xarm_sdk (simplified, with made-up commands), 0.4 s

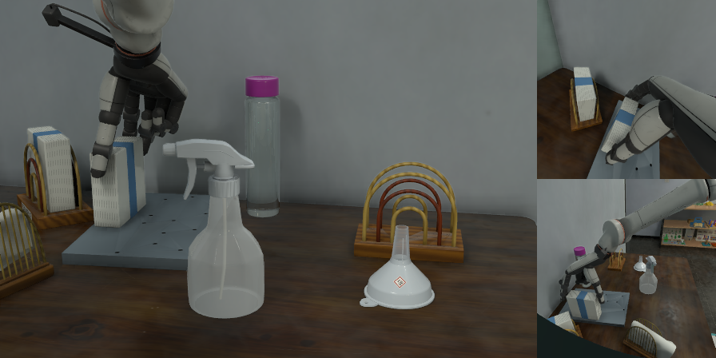R 687 380 120, -11 24 -97, 91 41 0, 136, tips 21 -12 176, 34 145 178, 9 146 178, -14 57 94, -30 55 84. Camera -115 -462 400, 79 55 -27, 57 -82 -1
arm.set_servo_cartesian([686.7, 380.3, 120.3, -179.9, -15.1, 114.1])
arm.set_gripper_position(850)
arm.move_thumb(21.2, -12.2, 176.0)
arm.move_index(33.5, 145.4, 177.9)
arm.move_middle(8.9, 145.9, 178.2)
arm.move_ring(-13.7, 57.2, 93.7)
arm.move_little(-30.5, 55.5, 84.3)

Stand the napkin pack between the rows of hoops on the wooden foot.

arm.set_servo_cartesian([686.2, 381.4, 118.4, -179.9, -15.1, 114.0])
arm.set_gripper_position(735)
arm.move_thumb(21.2, -3.1, 176.6)
arm.move_index(33.5, 134.7, 178.0)
arm.move_middle(8.9, 136.2, 178.2)
arm.move_ring(-13.7, 57.0, 93.1)
arm.move_little(-30.3, 55.6, 84.3)
